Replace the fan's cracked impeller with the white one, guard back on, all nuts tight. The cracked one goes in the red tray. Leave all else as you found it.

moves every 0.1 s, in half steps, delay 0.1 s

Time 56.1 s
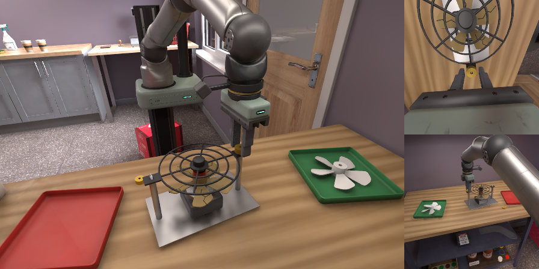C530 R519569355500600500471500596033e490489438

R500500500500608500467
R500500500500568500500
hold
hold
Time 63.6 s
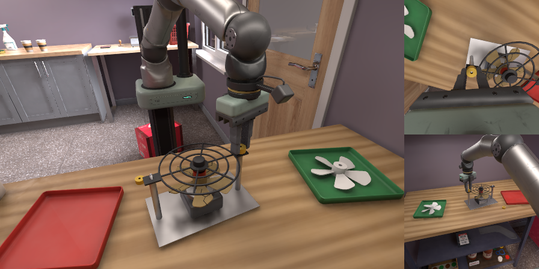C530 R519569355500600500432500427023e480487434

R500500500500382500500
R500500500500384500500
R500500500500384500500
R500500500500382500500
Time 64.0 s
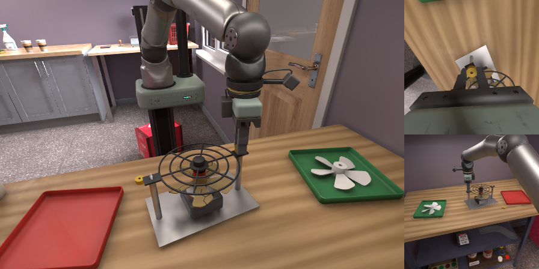C530 R519569355500600500514500401023e475488431

R500498500500382500500
R500498500500384500500
R500498500500384500500
R500498500500384500500
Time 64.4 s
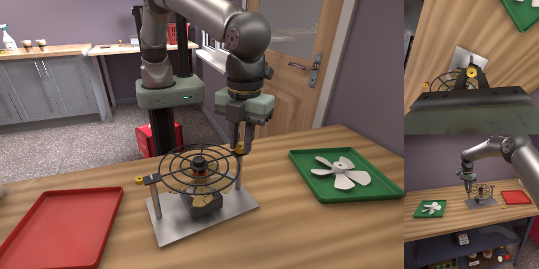C530 R519569355500600500586500450023e470489429

R500498500500390500500
R500500500500432500500
R500500500500478500500
hold
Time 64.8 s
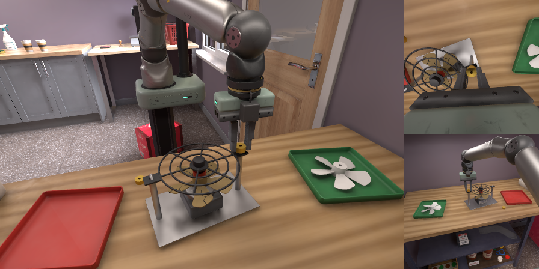C530 R519568355500600500598500521023e467491427

hold
R500482500
R503468501500504500500
R519468505500520500500
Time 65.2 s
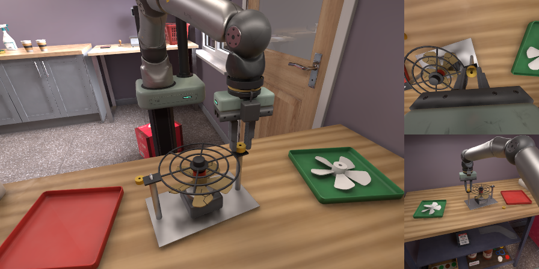C530 R519567355500600500598500522023e467490427

R540478508500540500500
R562496513500566500500
R576512517500586500500
R575526515500596500500
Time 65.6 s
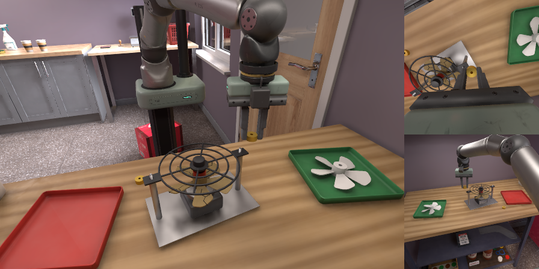C530 R527562357500600500600500491023e474491429

R568536515500600500500
R552548512500602500500
R541560510500602500500
R532568506500600500500
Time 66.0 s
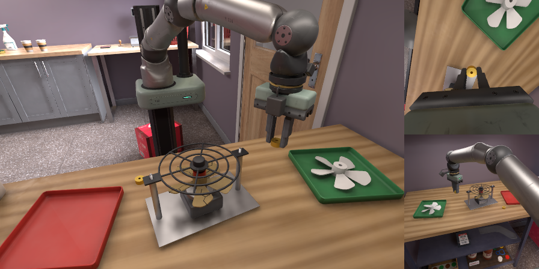C530 R542570360500600500566500425023e486498431

R524576504500600500500
R515580502500594500500
R508578502500584500500
R504568502500562500500
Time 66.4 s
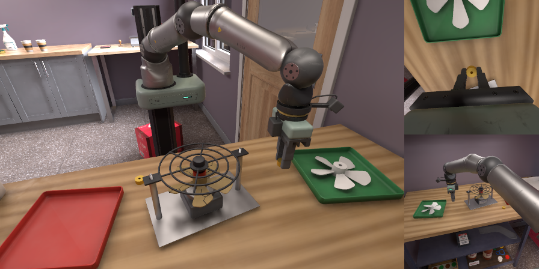C530 R547587362500600500497500400023e493507431

R501554502500538500500
R500536500
R502522499500504500500
R500510500
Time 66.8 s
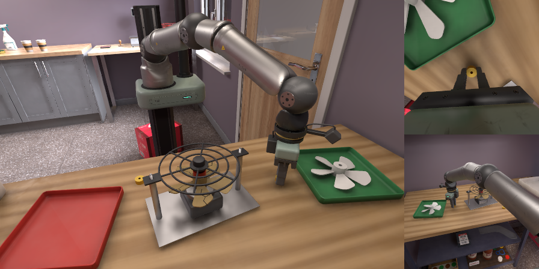C530 R548599362500600500466500406023e495514430

hold
R500502500500500500500
hold
R500502500500500500517
hold
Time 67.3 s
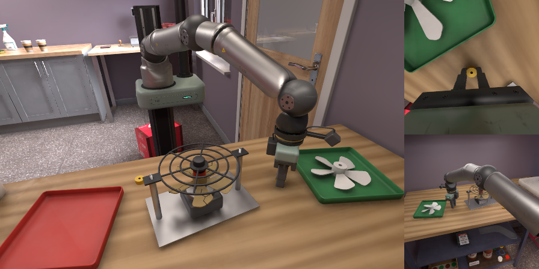C530 R548600362500600500465500406023e496514430

hold
hold
R500496500
R500482500
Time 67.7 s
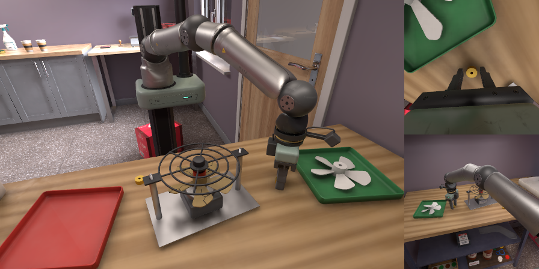C530 R548600362500600500465500406040e496514430

R498464501500502500500
R496438498500510500500
R493418497500518500500
R485408495500524500500
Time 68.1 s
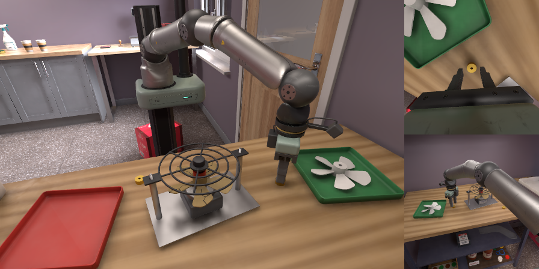C530 R548592362500600500462500408040e495510431

R474408492500528500500
R462414488500530500500
R451422485500532500500
R439434481500534500500
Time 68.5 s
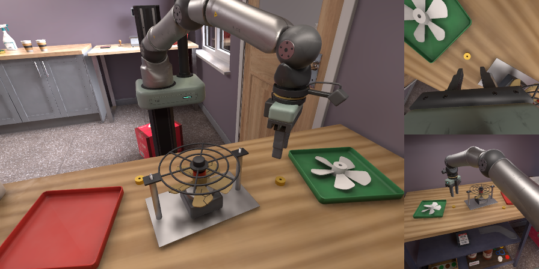C530 R542572360500600500444500417040e491499433

R430446477500534500500
R422462475501532502500
R415472472501532502500
R409480471502532499500
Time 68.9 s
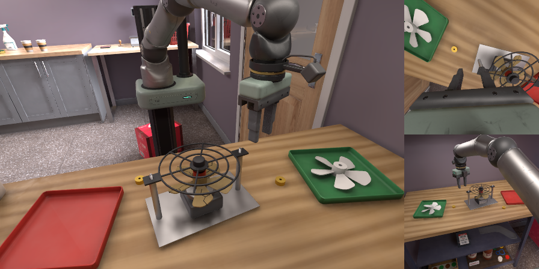C530 R525559354499600500422499437040e481489433

R409484471500530500500
R412488472500526500500
R422490475500520500500
R434496480500512500500
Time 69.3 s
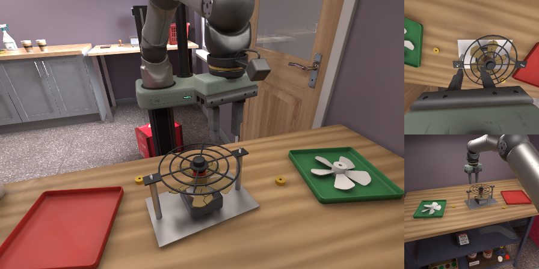C530 R507556348500600500412500453040e474486432

R451506485500506500500
R473512491
R488514496
hold
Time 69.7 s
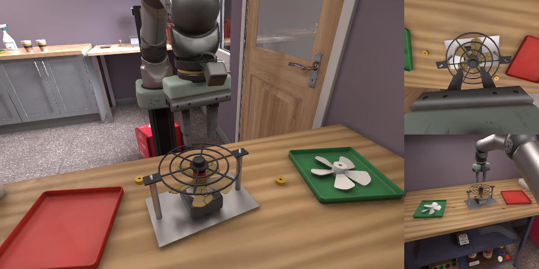C530 R496557345500600500409500459040e469486430

hold
R500500500
hold
hold
R500516500
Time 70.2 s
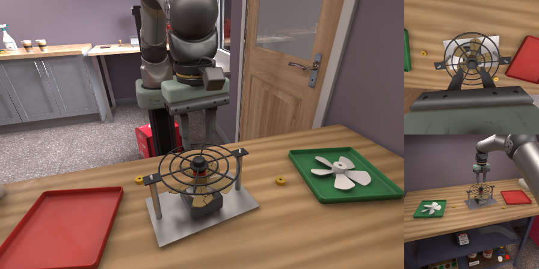C530 R496558345500600500409500459040e469486430

R497534499
R497544499
R500544500
R500534500
